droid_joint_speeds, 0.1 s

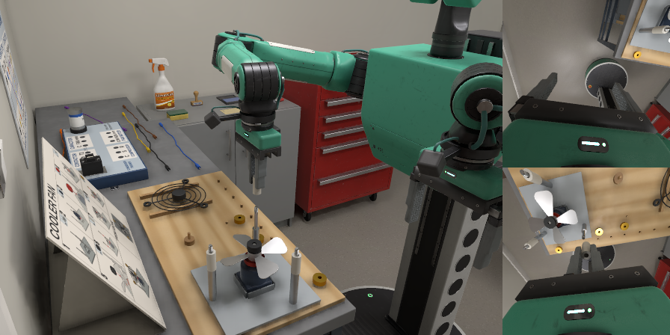R joints 102 18 -91 94 -78 91 -104, 560 5 214, 0 0 -100, 0 -100 0, 17. L joints 113 73 -91 123 107 -103 52, 436 357 263, 0 0 -100, 0 -100 0, 110. Torso joints 619. Base. Camera 903 650 605, -41 -80 -44, -89 45 1

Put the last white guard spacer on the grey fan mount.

[-0.06, -0.02, -0.03, 0.01, -0.06, -0.05, 0.02, 1.00, 0.00, 0.01, 0.00, 0.00, 0.00, 0.00, 0.00, 0.00, 0.000, 0.000, 0.000, 0.00]
